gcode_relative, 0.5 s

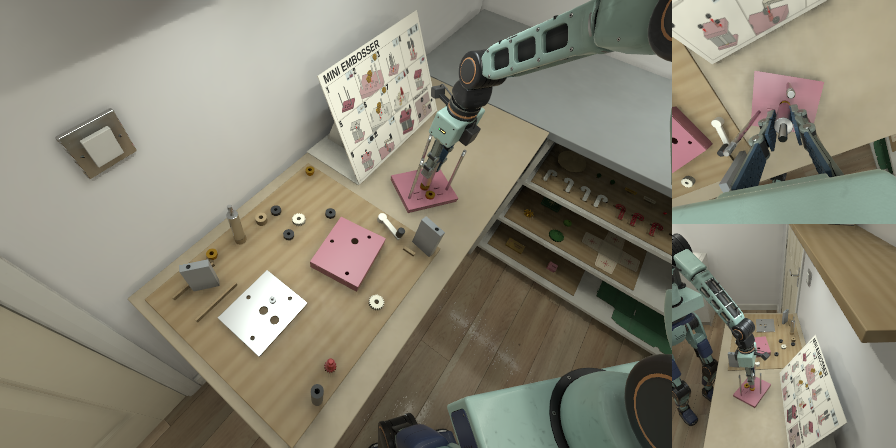R 621 -21 96, 7 4 -100, 51 -86 0, 24. Base. Camera 68 356 743, 54 -14 -83, -18 -98 4

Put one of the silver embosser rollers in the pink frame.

G91 G1 X-0.7 Y-0.4 Z-11.5 A0.0 B0.0 C0.0 S0.0
